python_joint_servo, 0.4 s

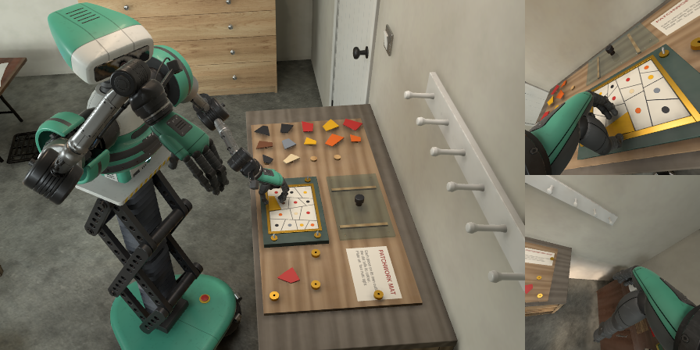R joints 124 44 -71 66 -99 104 -160, 508 -305 640, 0 0 -100, 100 0 0, 96, tips 15 -12 123, 21 106 124, 4 106 125, -13 107 122, -28 104 102. L joints 6 36 -34 121 -4 -99 83, 386 225 53, -1 0 -100, -71 -70 1, 36, tips 15 -22 124, 24 -73 125, 6 -72 125, -10 -40 66, -22 -39 59. Torso joints 389. Base. Camera 1012 -924 1319, -38 65 -66, 88 47 -4
right.servo_j([2.173, 0.765, -1.241, 1.145, -1.735, 1.817, -2.789])
right.gripper.move(0.096)
right.move_thumb(0.015, -0.012, 0.123)
right.move_index(0.021, 0.106, 0.124)
right.move_middle(0.004, 0.106, 0.125)
right.move_ring(-0.013, 0.107, 0.122)
right.move_little(-0.028, 0.104, 0.102)
left.servo_j([0.102, 0.636, -0.598, 2.111, -0.070, -1.723, 1.446])
left.gripper.move(0.036)
left.move_thumb(0.015, -0.022, 0.124)
left.move_index(0.024, -0.073, 0.125)
left.move_middle(0.006, -0.072, 0.125)
left.move_ring(-0.010, -0.040, 0.066)
left.move_little(-0.022, -0.039, 0.059)
torso.move(0.389)
base.move(0.000, 0.000, 0.000)

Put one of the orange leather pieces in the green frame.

right.servo_j([2.173, 0.763, -1.241, 1.145, -1.735, 1.817, -2.788])
left.servo_j([0.098, 0.683, -0.495, 2.165, -0.006, -1.786, 1.419])
left.gripper.move(0.077)
left.move_thumb(0.015, -0.001, 0.124)
left.move_index(0.024, -0.094, 0.125)
left.move_middle(0.006, -0.094, 0.125)
left.move_ring(-0.010, -0.040, 0.065)
left.move_little(-0.021, -0.039, 0.059)
